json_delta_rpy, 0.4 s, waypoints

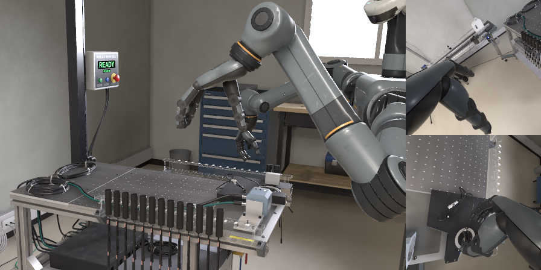R 458 -391 147, -46 21 -86, 63 -60 -49, 56, tips 17 10 124, 27 83 125, 6 83 124, -13 40 67. L 461 393 414, 0 0 -100, -100 0 0, 96, tips 17 13 122, 29 -106 123, 6 -107 125, -18 -107 121. Base. Camera 299 1212 570, 21 -95 -21, -97 -22 3

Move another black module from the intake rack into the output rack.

{"right": {"position": {"x": 24.7, "y": 104.4, "z": 5.1}, "rotation": {"roll": 10.8, "pitch": -1.3, "yaw": 31.8}, "thumb": {"thumb_x": 0.1, "thumb_y": 0.6, "thumb_z": -0.1}, "index": {"index_x": -0.4, "index_y": -0.2, "index_z": 0.0}, "middle": {"middle_x": 0.0, "middle_y": 0.2, "middle_z": 0.0}, "ring": {"ring_x": -0.2, "ring_y": -0.3, "ring_z": -0.4}}, "left": {"position": {"x": 0.3, "y": 0.2, "z": -0.2}}}
